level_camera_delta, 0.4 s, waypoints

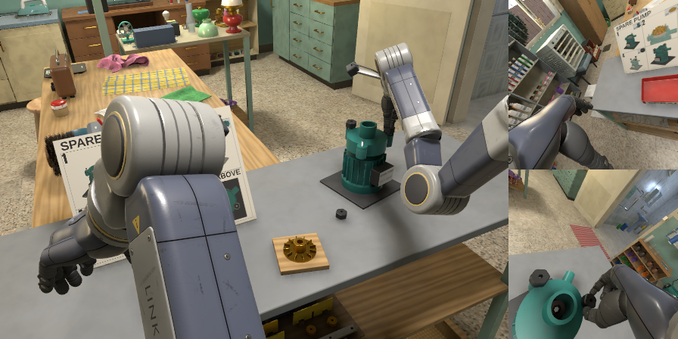R 340 483 964, 0 100 1, 54 -1 84, 11, tips 15 28 125, 15 66 126, 7 43 74, -10 40 66, -21 40 59. L -163 338 306, 0 100 0, 89 0 -45, 96, tips 15 12 123, 21 -106 124, 4 -106 125, -13 -107 122, -28 -104 102. Base. Camera 667, -2 53 85, 100 4 0

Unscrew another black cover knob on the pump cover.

R500502500500500500489t502517494i503484494m500500497r500500497l500500498 L500500500500500500500 B500500500
